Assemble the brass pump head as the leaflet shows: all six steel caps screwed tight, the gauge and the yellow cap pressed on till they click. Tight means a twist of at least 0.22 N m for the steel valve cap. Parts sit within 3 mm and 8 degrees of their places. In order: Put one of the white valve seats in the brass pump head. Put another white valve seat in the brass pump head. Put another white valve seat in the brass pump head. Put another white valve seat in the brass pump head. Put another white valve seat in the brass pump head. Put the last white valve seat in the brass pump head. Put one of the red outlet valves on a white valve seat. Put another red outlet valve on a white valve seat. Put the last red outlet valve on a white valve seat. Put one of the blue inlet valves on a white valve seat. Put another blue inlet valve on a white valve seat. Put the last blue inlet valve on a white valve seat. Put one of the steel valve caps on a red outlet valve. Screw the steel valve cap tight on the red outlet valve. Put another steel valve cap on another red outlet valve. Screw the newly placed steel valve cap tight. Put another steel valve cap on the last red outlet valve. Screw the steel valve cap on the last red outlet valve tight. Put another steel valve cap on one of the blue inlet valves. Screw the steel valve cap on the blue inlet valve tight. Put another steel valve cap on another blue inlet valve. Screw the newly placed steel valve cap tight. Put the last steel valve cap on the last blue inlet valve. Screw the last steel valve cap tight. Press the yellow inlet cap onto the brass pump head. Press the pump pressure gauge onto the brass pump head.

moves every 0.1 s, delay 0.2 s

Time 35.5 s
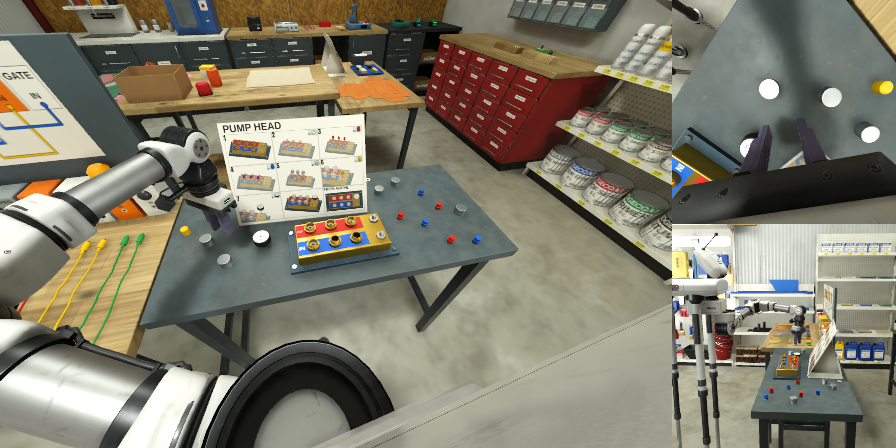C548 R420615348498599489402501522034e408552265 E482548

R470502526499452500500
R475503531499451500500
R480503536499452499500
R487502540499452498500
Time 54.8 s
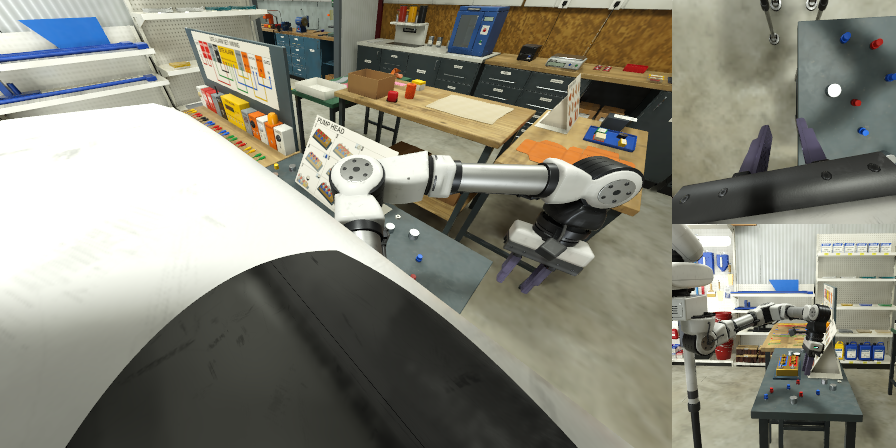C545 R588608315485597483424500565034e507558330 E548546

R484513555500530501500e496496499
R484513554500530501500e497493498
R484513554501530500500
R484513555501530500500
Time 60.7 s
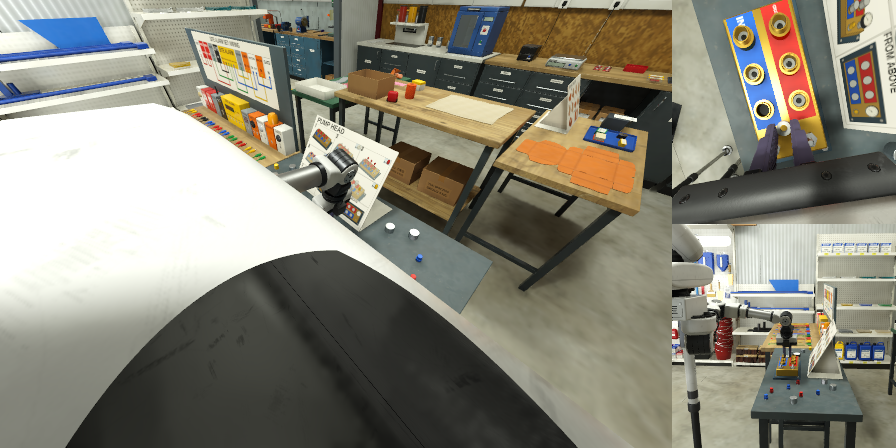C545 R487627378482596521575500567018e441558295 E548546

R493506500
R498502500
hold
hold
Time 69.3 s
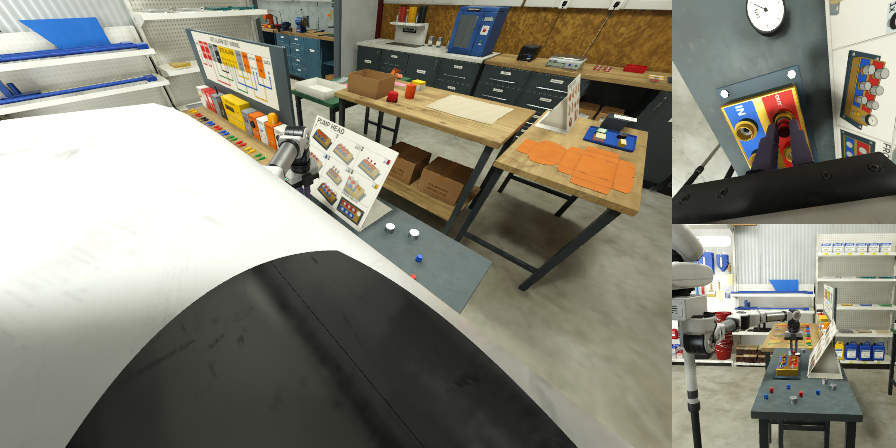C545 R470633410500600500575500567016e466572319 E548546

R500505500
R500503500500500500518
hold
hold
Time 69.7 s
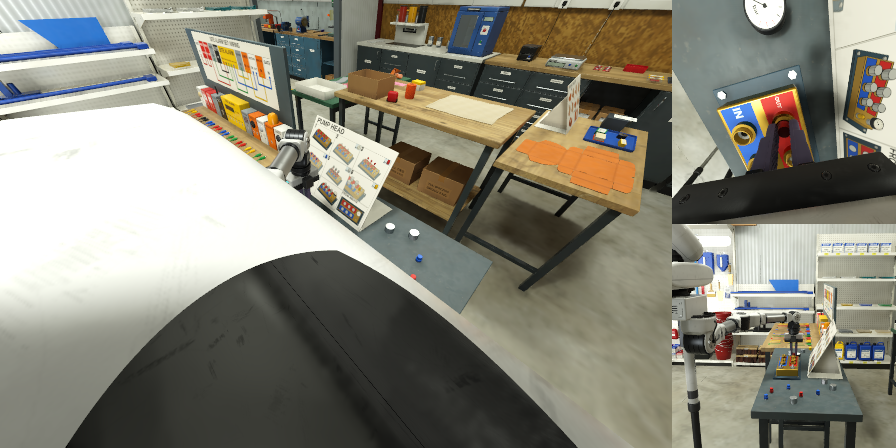C545 R470635410500600500575500567016e466573319 E548546

hold
hold
hold
hold
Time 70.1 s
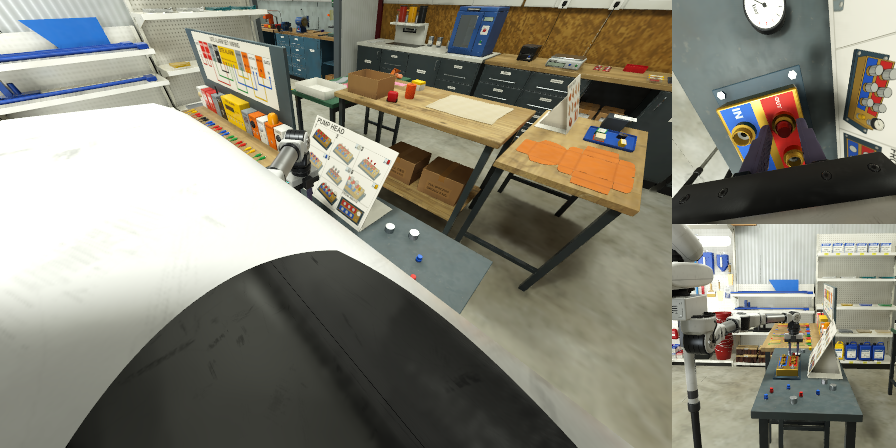C545 R470635410500600500575500567034e466574319 E548546

hold
R500492499
R502485496
R509484485
R517489473
R523495463
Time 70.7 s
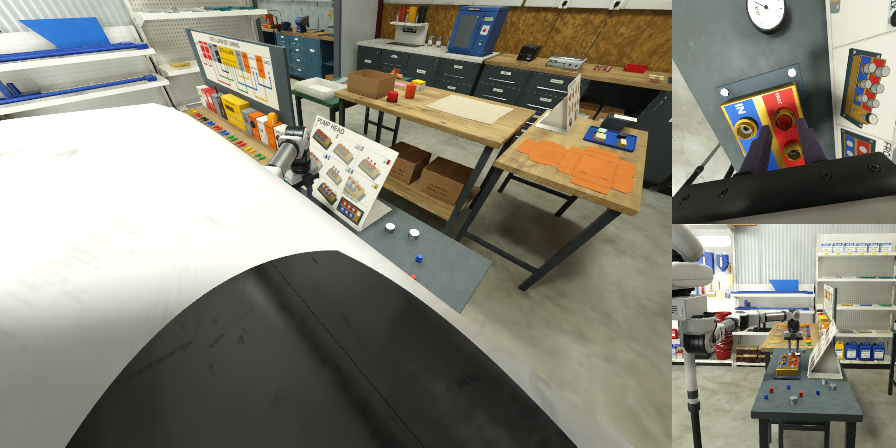C545 R472631407500600500575500567034e462571317 E548546

R527499457
R528501454
R528502454
R528502455e482498481
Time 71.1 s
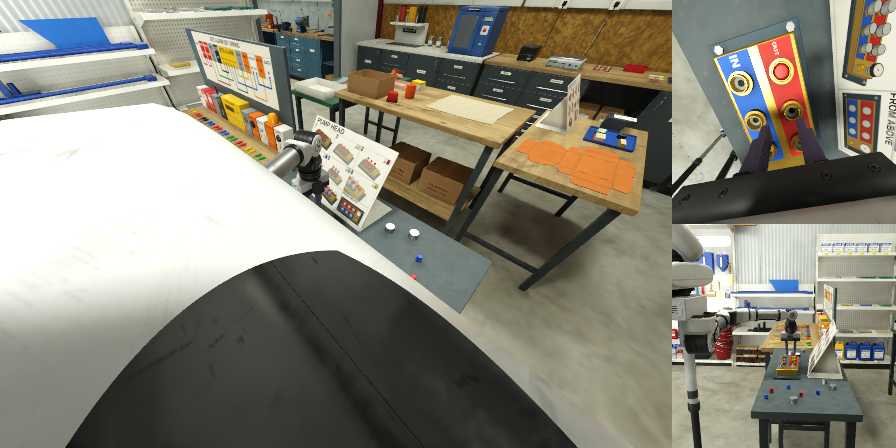C545 R482630390500600501575500567034e449567306 E548546

R529502455499500500500e484498481
R529502454
R529501454
R528501455
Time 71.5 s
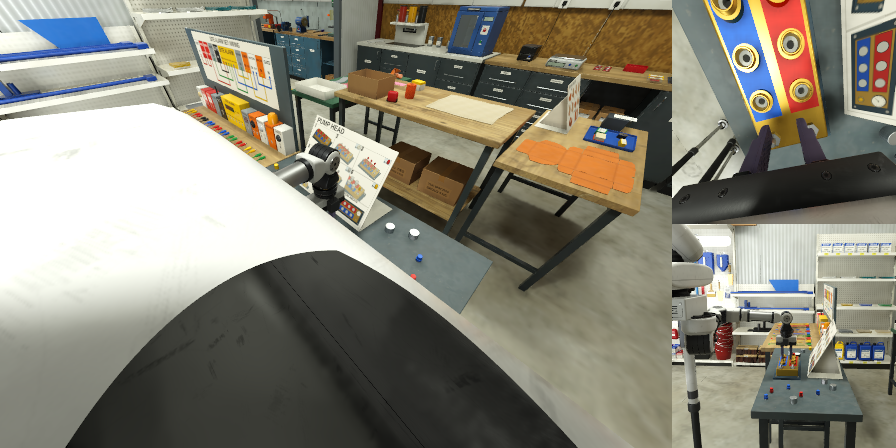C545 R494630371499600501574500567034e442565297 E548546

R528502455
R528502455
R529502455
R529502455
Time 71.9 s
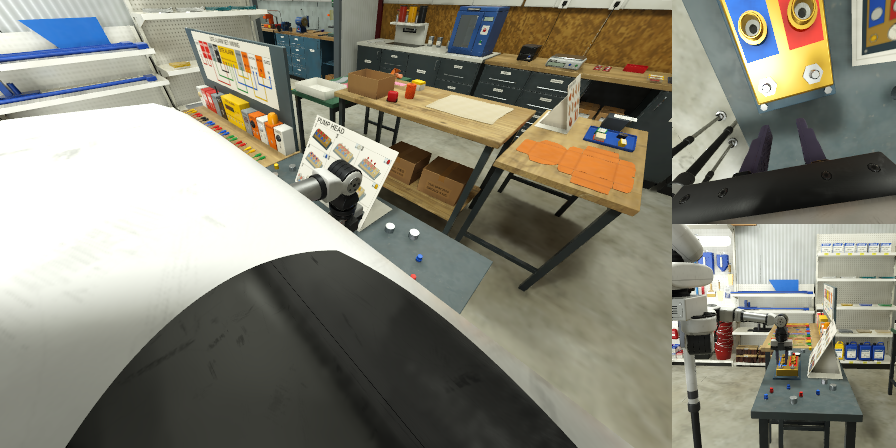C545 R506631352499600501574500567034e438563292 E548546

R528502455
R528504455
R527507456
R523514464
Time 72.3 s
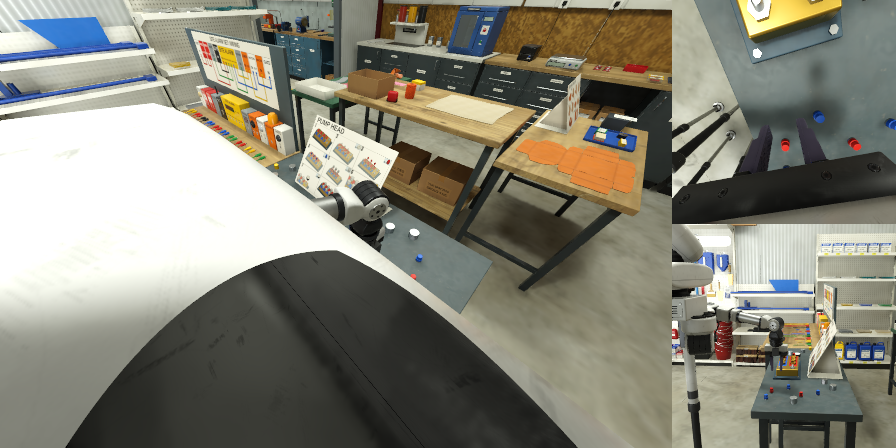C545 R518632332499600501574500567034e438561291 E548546

R517521474
R509522486
R504518494
R501510499
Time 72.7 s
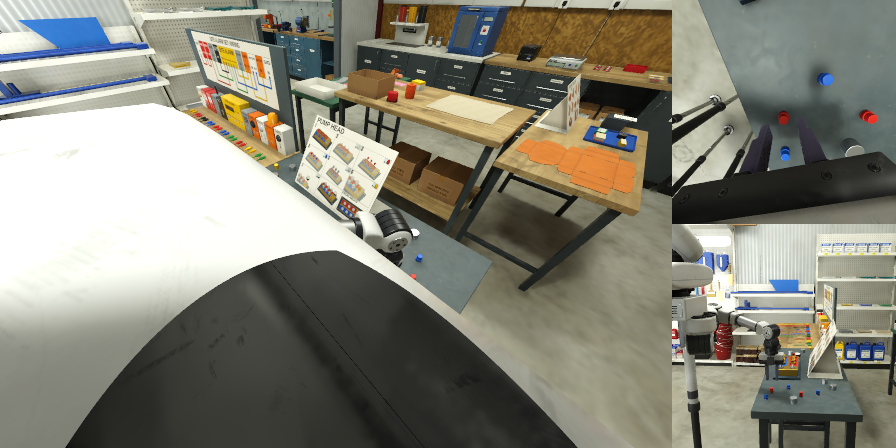C545 R525639321499600501574500567034e440563295 E548546

R500504500
hold
hold
R500505500e498506500
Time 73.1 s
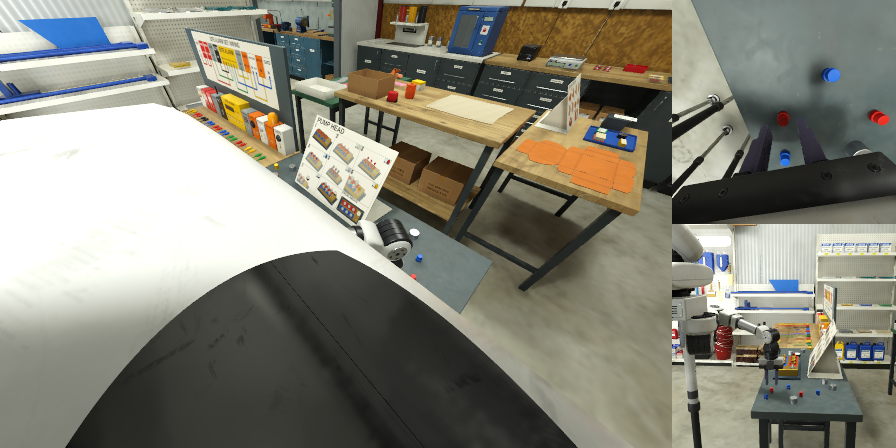C545 R525642320500600500574500567034e440564296 E548546

R499510499
R499513499
R500513500
R500511500
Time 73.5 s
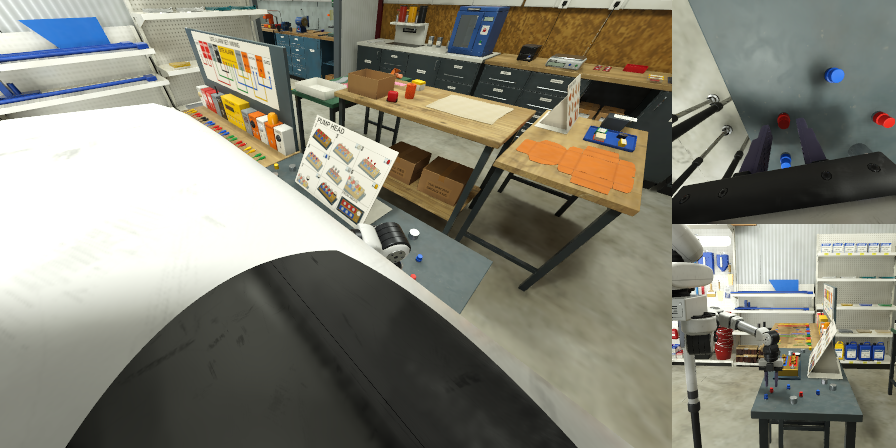C545 R525645320500600500574500567034e440567296 E548546

R500508500
hold
R500502500
hold
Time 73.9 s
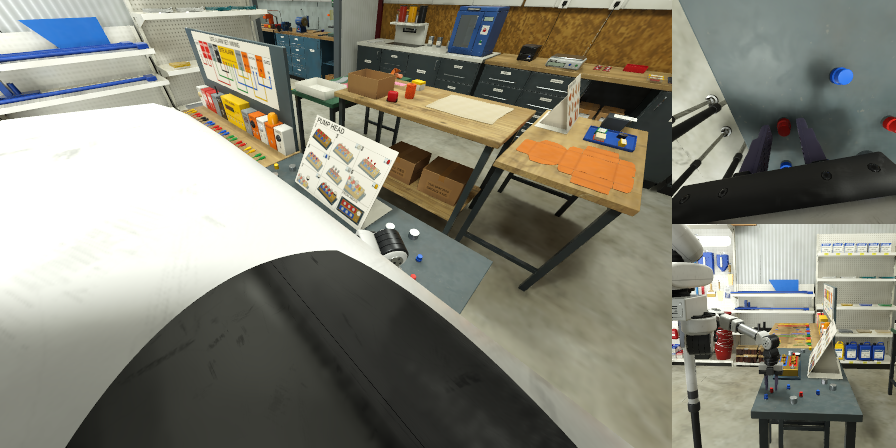C545 R525649320500600500575500567034e440569297 E548546

R500500500500500500476
hold
hold
hold
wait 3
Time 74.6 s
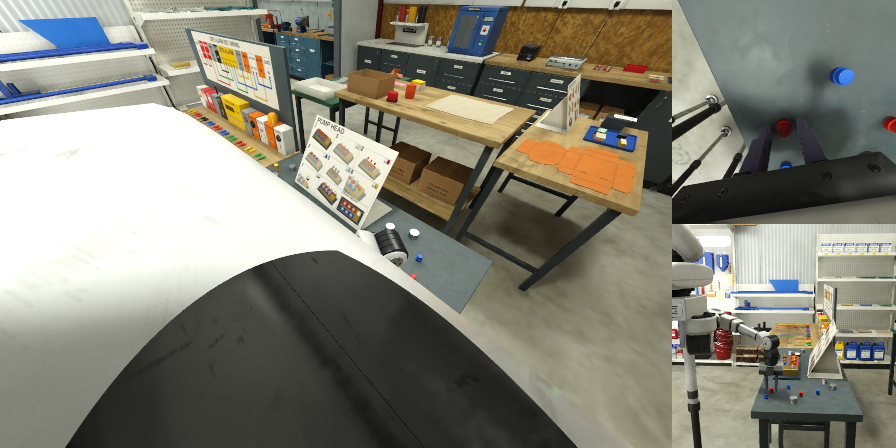C545 R525649320500600500575500567034e440569297 E548546

hold
hold
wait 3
R499491501
R498481503
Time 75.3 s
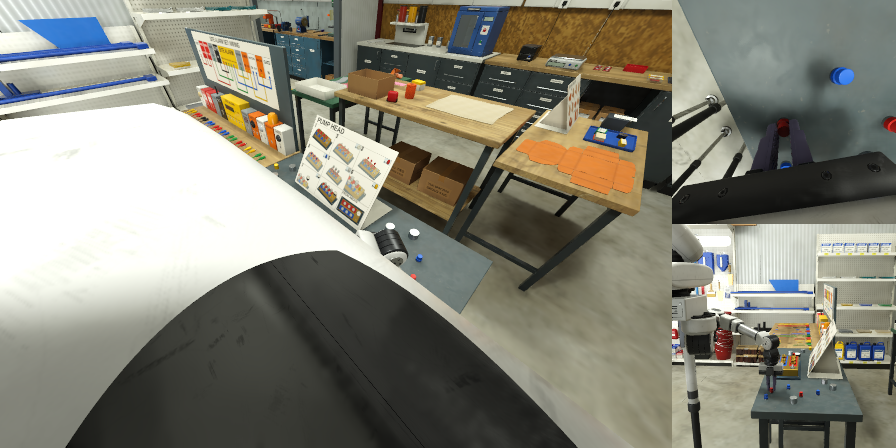C545 R525649320500600500575500567016e440569297 E548546

R493474513
R486473525
R479478537
R475484545
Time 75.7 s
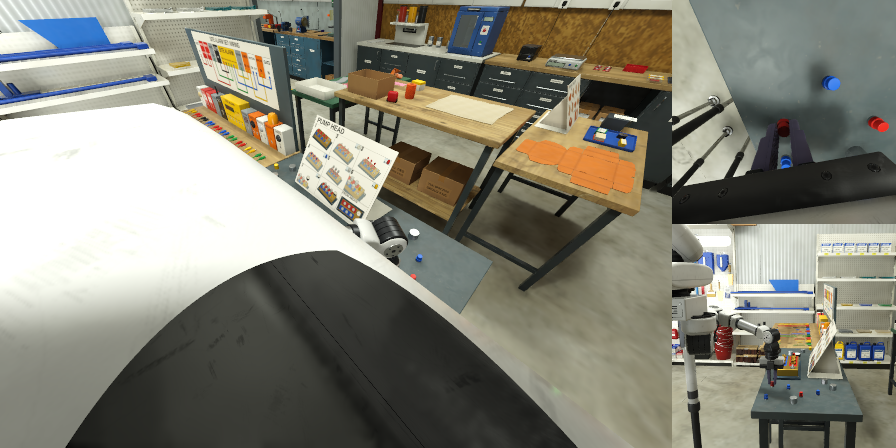C545 R522639326500600500575500567016e439564294 E548546

R473488549
R472489549
R472489549
R473489549
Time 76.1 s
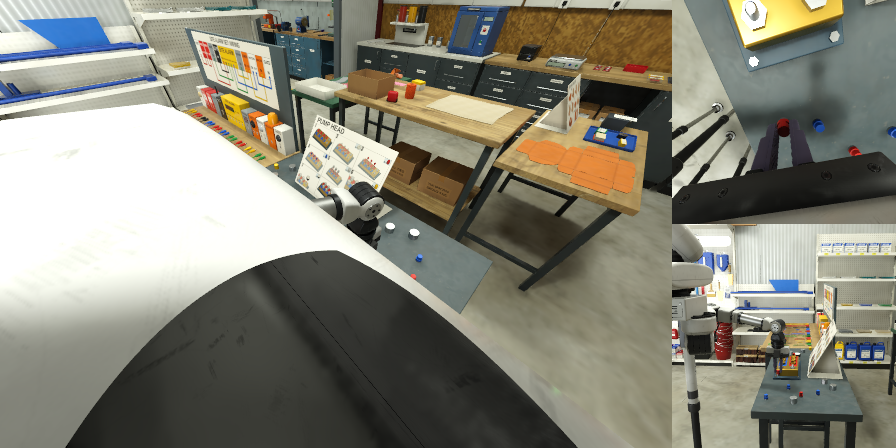C545 R511633346500600500574500567016e439562293 E548546

R473490549
R473490549
R473490549
R473489549
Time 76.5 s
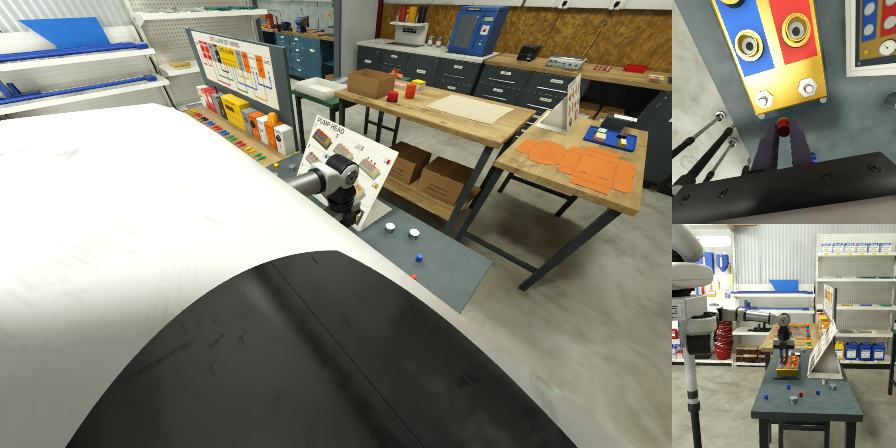C545 R499629366500600499575500567016e442562297 E548546

R473490549
R474491548
R476495545
R479501539
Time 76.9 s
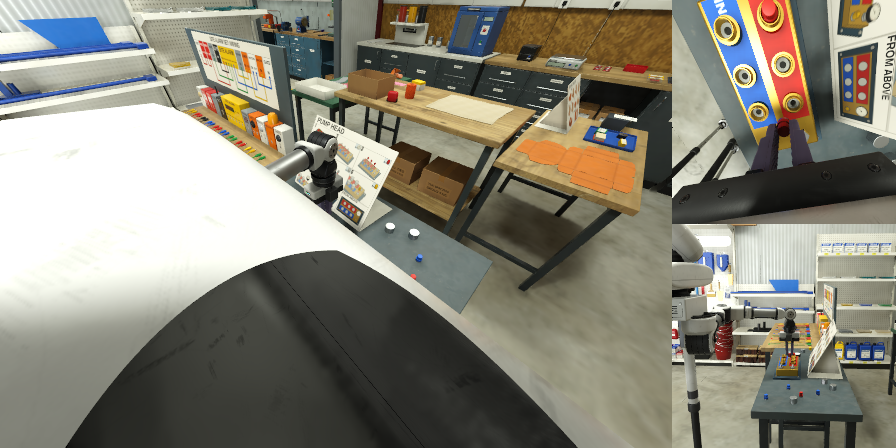C545 R488625387500600499575500567016e449563306 E548546

R486509525
R493514512
R498511505
hold
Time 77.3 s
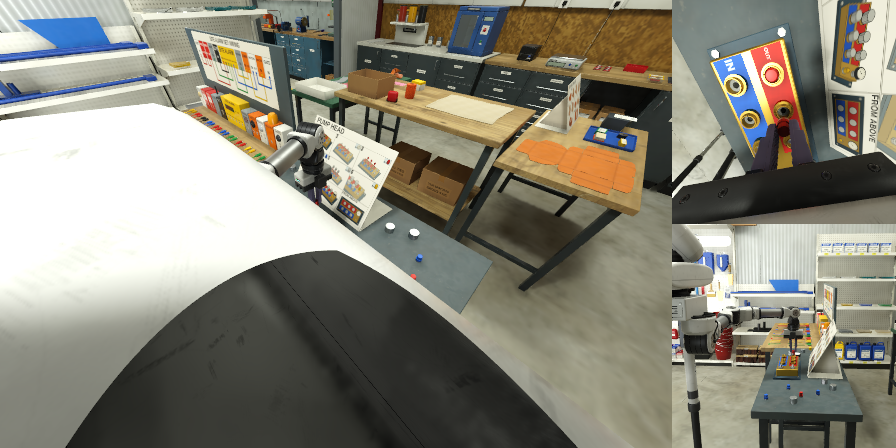C545 R481627398500600500574500567016e456567312 E548546

hold
hold
R500503499
R500506498
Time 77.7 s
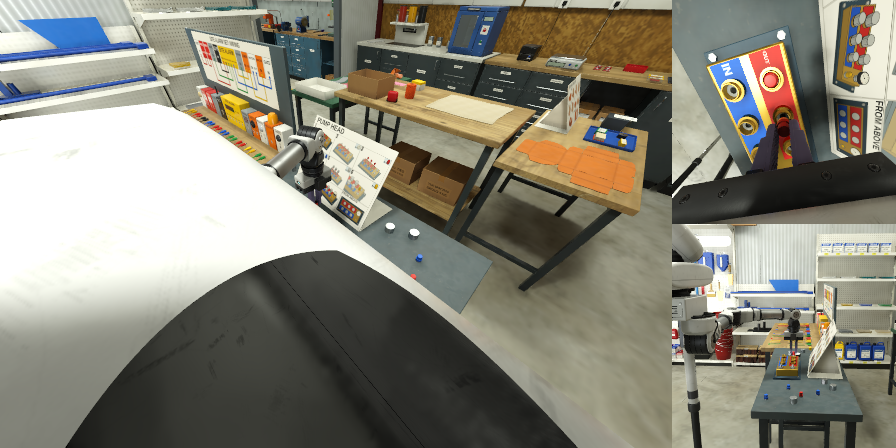C545 R481629399500600500575500567016e456567312 E548546

R499508499
R500507500
R500507500
R500507500
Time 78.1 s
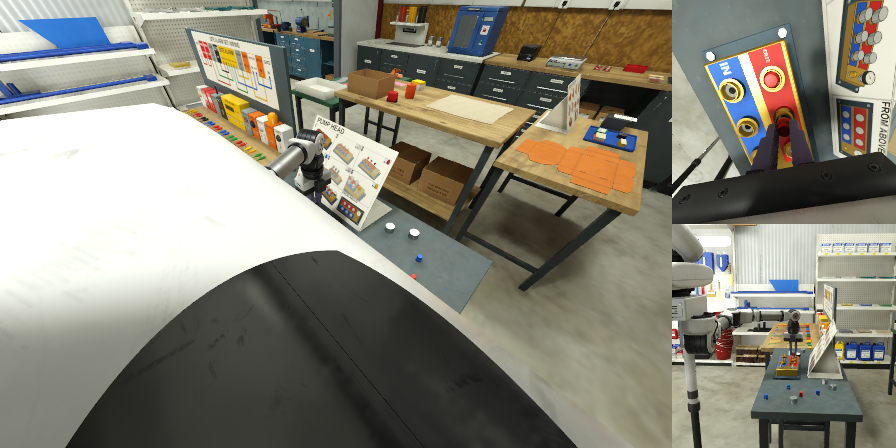C545 R481631399500600500574500567016e456569312 E548546

R500507500
R500506500
R500504500
R500502500500500500518
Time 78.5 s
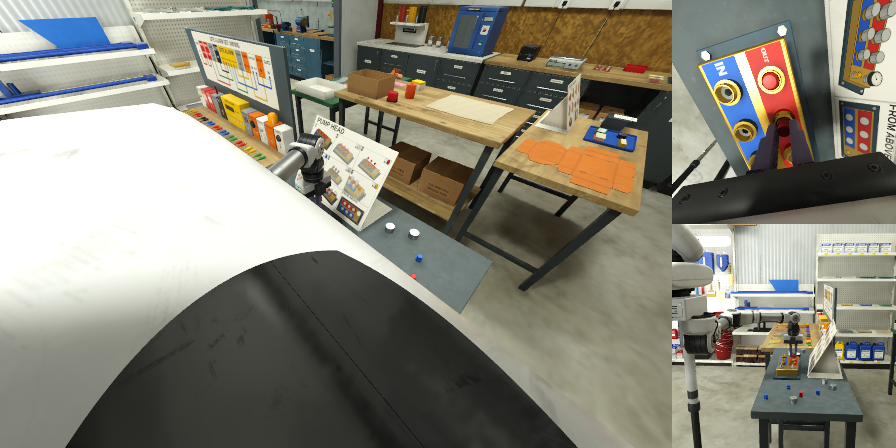C545 R481634399500600500575500567016e456570312 E548546

R500501500
hold
hold
hold
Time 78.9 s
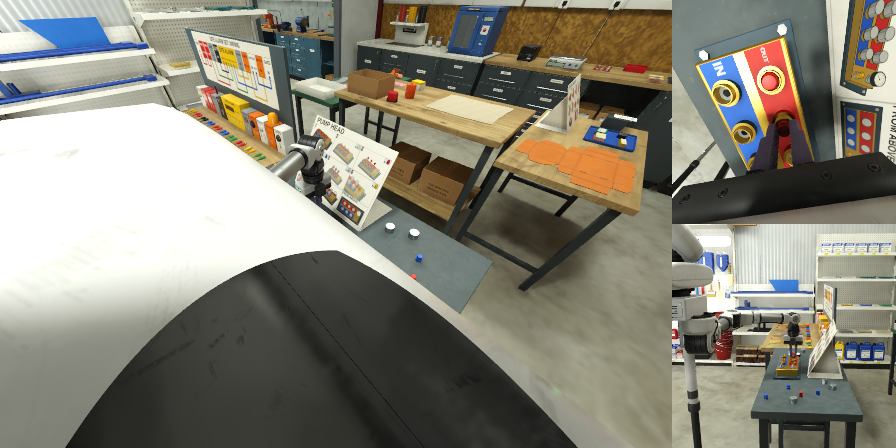C545 R481635399500600500575500567017e456570312 E548546

hold
hold
hold
R501492499
R504485497
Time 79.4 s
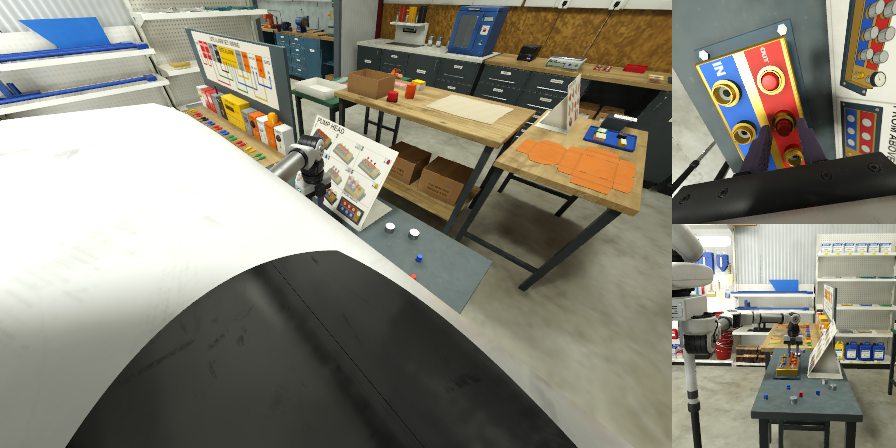C545 R481635399500600500575500567034e456570312 E548546

R515485488
R526491479
R535498472
R540502469
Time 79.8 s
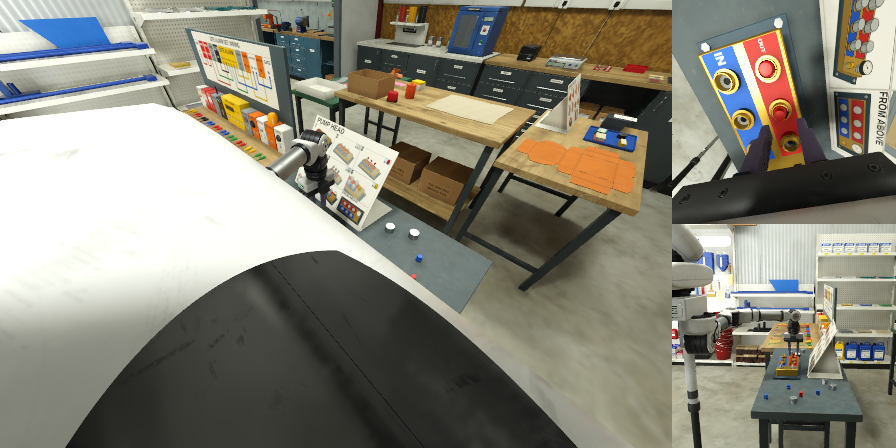C545 R487630394499600500575500567034e454567310 E548546

R542503467
R542503467e496500496
R542504467
R542504467499500499500
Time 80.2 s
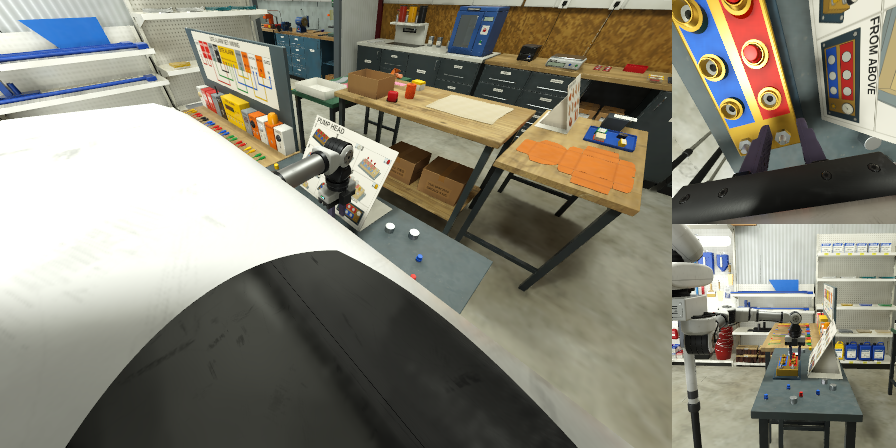C545 R504630380499600501575500567034e451565307 E548546

R542504467
R542504467
R542504467
R542504467
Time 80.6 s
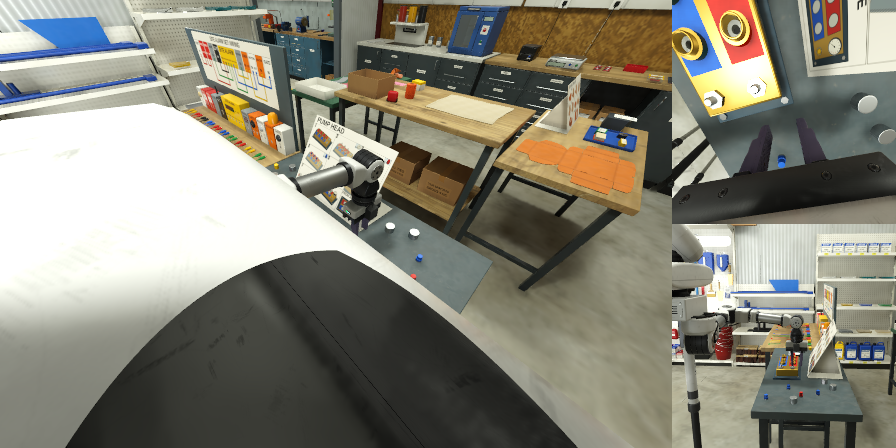C545 R522632366500600500574500567034e453564309 E548546

R542504467
R542504467
R542504467
R541505468
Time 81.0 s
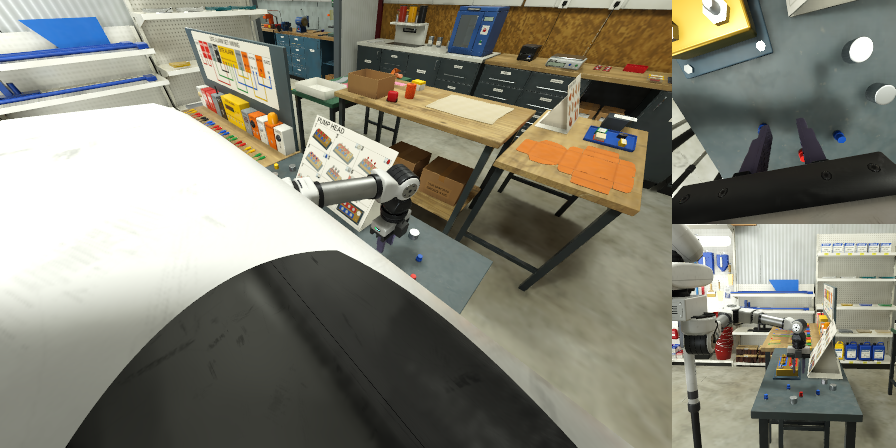C545 R540634352500600500574500567034e459563314 E548546

R536508472
R529512477
R518515485
R508516494
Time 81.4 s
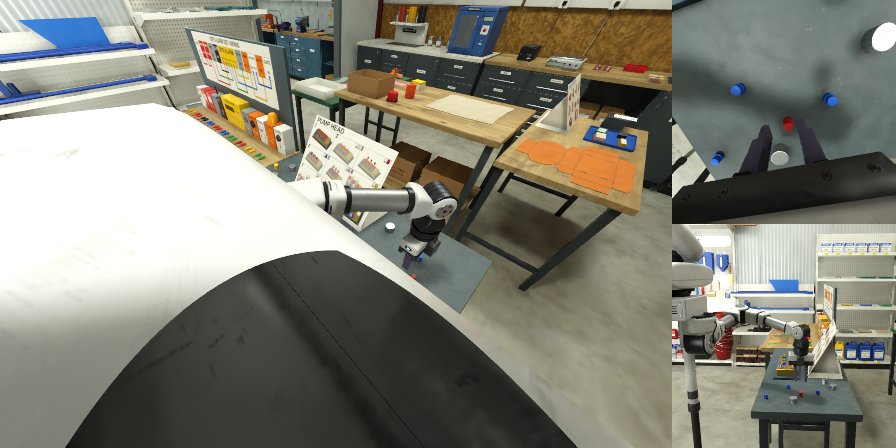C545 R555637340500600500574500567034e468564320 E548546

R502510498
R501503500
R500500500
hold
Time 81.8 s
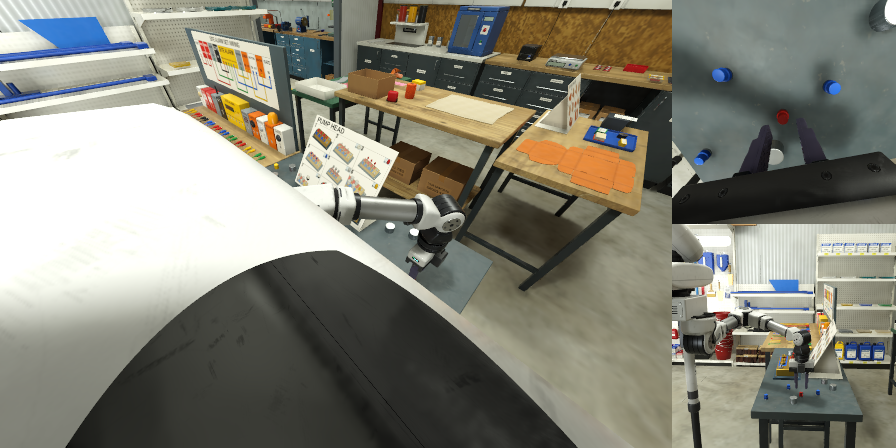C545 R557641338500600500574500567034e470566321 E548546

R500501500
R499505501
R498510501
R498514501
R499515500
R500513500
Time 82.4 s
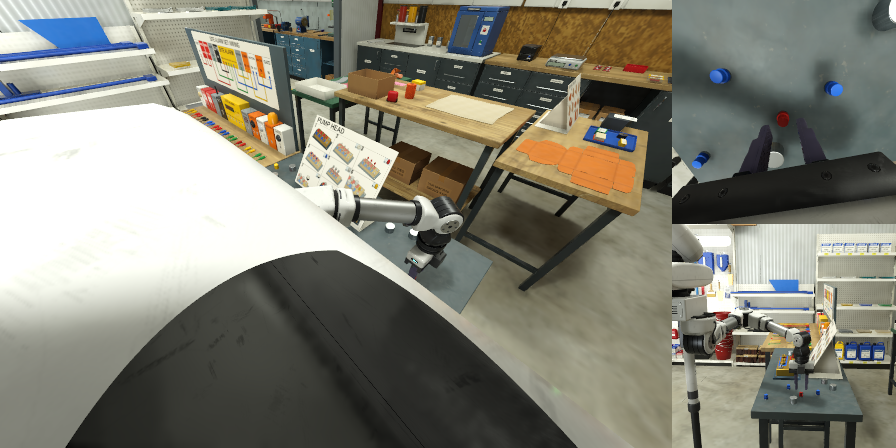C545 R556644338500600500575500567034e470568321 E548546

R500509500
R500504500
hold
hold
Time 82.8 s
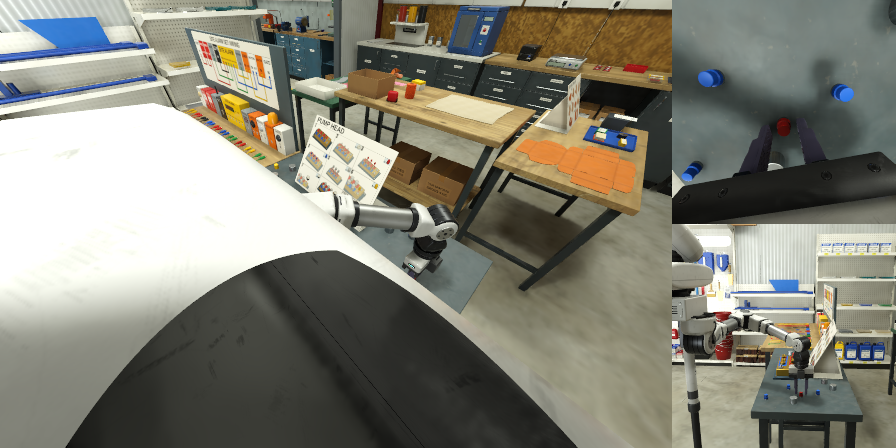C545 R556649338500600500575500567034e470570321 E548546

R500500500500500500476
hold
hold
hold
hold
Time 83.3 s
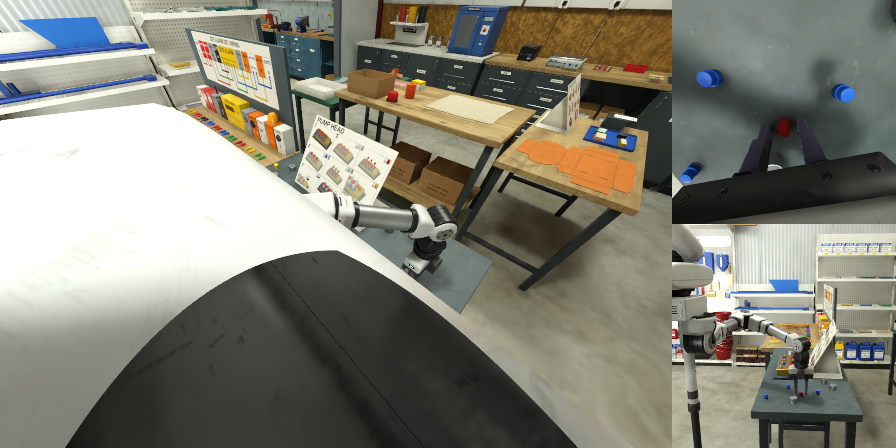C545 R556649338500600500575500567023e470570321 E548546

hold
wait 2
R500492500
R498483502
R490475507e491491494
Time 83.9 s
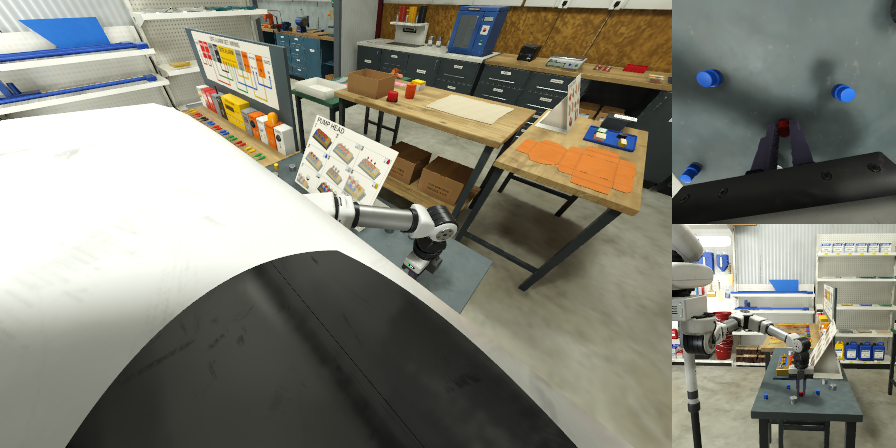C545 R556649338500600500574500567016e470569321 E548546

R481473514
R470477523
R463483528
R459487531
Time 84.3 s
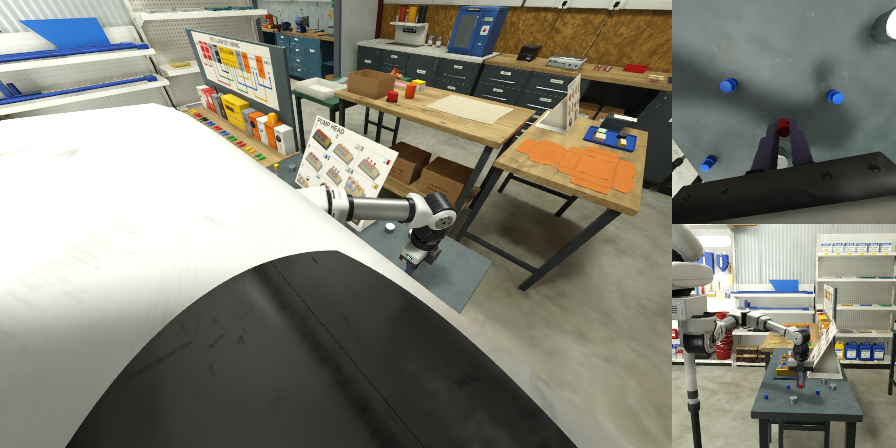C545 R551639343500600500575500567016e464565317 E548546

R458489532
R459490532
R459490532
R458489532
